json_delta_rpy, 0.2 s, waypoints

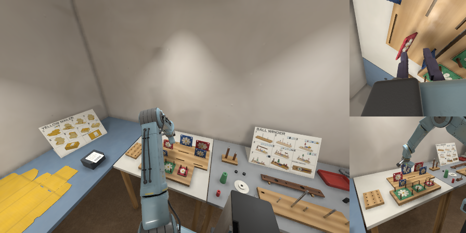R 264 -617 151, 2 -38 -93, -60 74 -31, 30. Base. Camera -29 99 817, 30 -82 -50, -94 -34 0

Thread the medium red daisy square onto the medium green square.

{"arm": {"position": {"x": 16.2, "y": -15.4, "z": 0.0}, "rotation": {"roll": 8.6, "pitch": -3.9, "yaw": -16.7}}, "base": {"forward": 0.1, "left": 0.0, "turn_left": 0.0}}
